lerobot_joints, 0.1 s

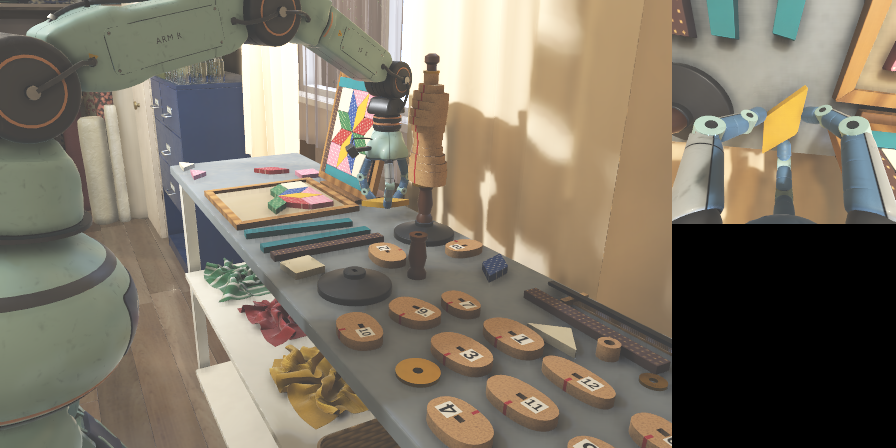R joints -20 64 46 -3 63 -46, 627 232 44, 0 0 -100, 39 92 -1, 45, tips 0 -31 146, 26 15 146, -26 15 146. Torso joints 286. Base. Camera 29 -767 394, 41 85 -33, 90 -43 -1
{"j1.pos": -19.7, "j2.pos": 64.0, "j3.pos": 46.4, "j4.pos": -2.9, "j5.pos": 63.1, "j6.pos": -46.4, "grip.pos": 32, "thumb_x.pos": 0.0, "thumb_y.pos": -30.9, "thumb_z.pos": 146.1, "index_x.pos": 26.4, "index_y.pos": 15.0, "index_z.pos": 146.1, "middle_x.pos": -25.9, "middle_y.pos": 15.1, "middle_z.pos": 146.3, "t1.pos": 286.1, "forward.pos": 0.0, "left.pos": 0.0, "turn_left.pos": 0.0}

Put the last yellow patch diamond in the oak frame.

{"j1.pos": -20.5, "j2.pos": 59.0, "j3.pos": 56.3, "j4.pos": -3.2, "j5.pos": 58.2, "j6.pos": -45.2, "grip.pos": 21, "thumb_x.pos": 0.0, "thumb_y.pos": -29.1, "thumb_z.pos": 145.6, "index_x.pos": 24.8, "index_y.pos": 13.7, "index_z.pos": 145.4, "middle_x.pos": -23.7, "middle_y.pos": 13.4, "middle_z.pos": 145.5, "t1.pos": 286.2, "forward.pos": 0.0, "left.pos": 0.1, "turn_left.pos": 0.0}
